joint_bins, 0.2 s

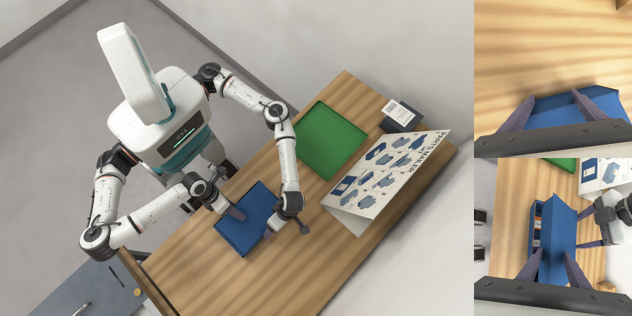R joints 120 32 -105 121 -93 67 5, 454 -50 128, 44 18 -88, 90 -11 42, 54. L joints 97 8 -97 52 -71 80 41, 589 14 52, 0 -24 -97, -3 -97 24, 95. Torso joints 285. Base. Camera 655 -131 1212, -30 20 -93, 72 69 -8

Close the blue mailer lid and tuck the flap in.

125 125 128 124 132 129 125 101 128 127 128 125 128 129 126 189 128 128 128 128
